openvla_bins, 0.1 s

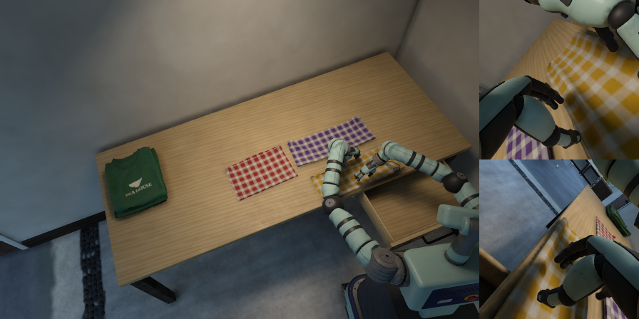R 613 86 1676, 7 51 86, -95 31 -10, 47, tips 13 10 104, 18 70 106, 4 69 105. L 567 -1 1733, 11 49 86, -90 42 -13, 47, tips 13 -9 105, 17 -69 105, 3 -69 105. Base. Camera 2394, -9 -50 -86

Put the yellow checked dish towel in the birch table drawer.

128 130 132 128 128 127 149 128 128 128 128 128 128 128 128 128 128 131 132 128 129 128 151 128 128 128 128 128 128 128 128 128 128 128 128
